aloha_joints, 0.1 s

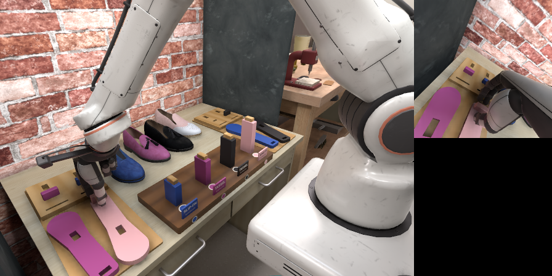R joints -34 33 113 -86 27 107, 599 280 41, -1 1 -100, 99 -13 -1, 32, tips 21 39 177, 34 92 178, 9 92 178, -14 57 86, -31 57 77. Torso joints 508. Base. Camera 28 453 495, 60 -64 -48, -73 -68 0
[-0.591, 0.581, 1.968, -1.496, 0.466, 1.862, 0.23, 0.021, 0.039, 0.177, 0.034, 0.092, 0.178, 0.009, 0.092, 0.178, -0.014, 0.057, 0.086, -0.031, 0.057, 0.077, 0.508, 0.000, 0.000, 0.000]

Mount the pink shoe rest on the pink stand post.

[-0.594, 0.575, 1.965, -1.471, 0.478, 1.843, 0.24, 0.021, 0.038, 0.177, 0.034, 0.095, 0.178, 0.009, 0.095, 0.178, -0.014, 0.057, 0.089, -0.030, 0.055, 0.081, 0.508, 0.000, 0.000, 0.000]
